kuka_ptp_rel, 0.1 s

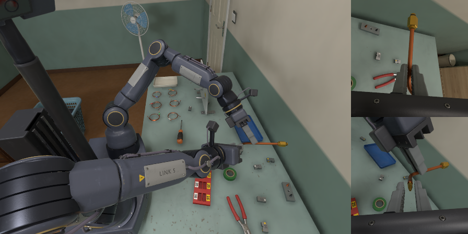R joints 14 9 26 121 -71 -6 -170, 513 -91 337, 74 49 -46, 67 -60 44, 17. L joints 9 45 50 85 -40 33 -140, 587 -61 322, 42 -64 -65, -23 -76 60, 7. Torso joints 545. Base. Camera 301 -457 835, 4 74 -67, 99 -10 -6

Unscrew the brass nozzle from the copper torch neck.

R: PTP_REL {A1 2.19, A2 0.26, A3 2.40, A4 -0.06, A5 -0.06, A6 0.31, A7 8.30}
R: GRIP(22.3)
L: GRIP(0.0)
